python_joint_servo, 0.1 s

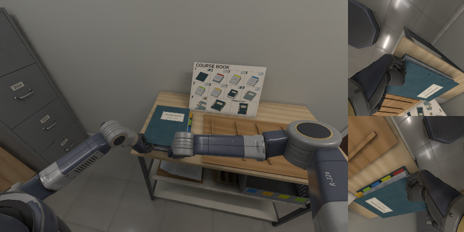R joints 6 84 -104 91 51 -64 -102, 526 77 71, 88 33 -34, -33 -9 -94, 0, tips 22 69 103, 21 76 126, 5 76 128, -12 79 122, -28 80 109. L joints 69 56 -88 110 50 -70 -163, 525 219 72, 88 -33 -34, 33 -9 94, 0, tips 22 -69 102, 21 -76 127, 3 -76 127, -13 -79 122, -28 -80 109. Torso joints 526. Base. Camera 116 17 595, 73 14 -66, 19 -98 0
right.servo_j([0.105, 1.474, -1.821, 1.585, 0.893, -1.111, -1.774])
right.gripper.move(0.000)
right.move_thumb(0.022, 0.069, 0.103)
right.move_index(0.021, 0.076, 0.126)
right.move_middle(0.005, 0.076, 0.128)
right.move_ring(-0.012, 0.079, 0.122)
right.move_little(-0.028, 0.080, 0.109)
left.servo_j([1.209, 0.969, -1.540, 1.916, 0.867, -1.225, -2.836])
left.gripper.move(0.000)
left.move_thumb(0.022, -0.069, 0.102)
left.move_index(0.021, -0.076, 0.127)
left.move_middle(0.003, -0.076, 0.127)
left.move_ring(-0.013, -0.079, 0.122)
left.move_little(-0.028, -0.080, 0.109)
torso.move(0.526)
base.move(0.000, 0.000, 0.000)

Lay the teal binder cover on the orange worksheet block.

right.servo_j([0.109, 1.473, -1.822, 1.589, 0.886, -1.109, -1.767])
right.move_thumb(0.026, 0.086, 0.081)
right.move_index(0.021, 0.061, 0.124)
right.move_middle(0.005, 0.062, 0.124)
right.move_ring(-0.012, 0.078, 0.122)
right.move_little(-0.027, 0.080, 0.109)
left.servo_j([1.212, 0.965, -1.540, 1.918, 0.868, -1.222, -2.836])
left.move_thumb(0.026, -0.085, 0.081)
left.move_index(0.021, -0.062, 0.125)
left.move_middle(0.004, -0.061, 0.123)
left.move_ring(-0.011, -0.077, 0.122)
left.move_little(-0.027, -0.080, 0.109)
